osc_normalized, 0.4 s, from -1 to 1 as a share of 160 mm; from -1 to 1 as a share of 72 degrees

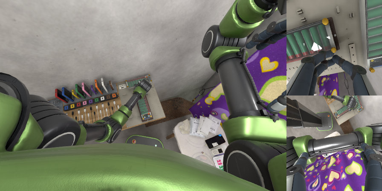R 269 -213 1621, 0 0 -100, 100 0 0, 126, tips 0 -75 146, 12 74 147, -12 74 147. L 530 60 907, 0 -2 -100, 100 9 0, 0, tips 0 4 143, 12 -9 145, -12 -4 145. Base. Head 10 66. Camera 92 -1 1814, 40 7 -91, 17 -99 -1

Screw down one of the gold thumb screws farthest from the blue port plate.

[0.010, 0.015, 0.000, 0.000, 0.000, 0.000, -1.00, 0.000, 0.000, 0.000, 0.000, 0.000, 0.000, 0.000, 0.000, 0.000, -0.001, 0.002, -0.008, 0.003, 0.009, -0.128, 1.00, 0.000, 0.009, 0.007, 0.000, -0.005, 0.011, 0.000, -0.002, 0.004, -0.002, 0.007, 0.002, 0.000, 0.000]
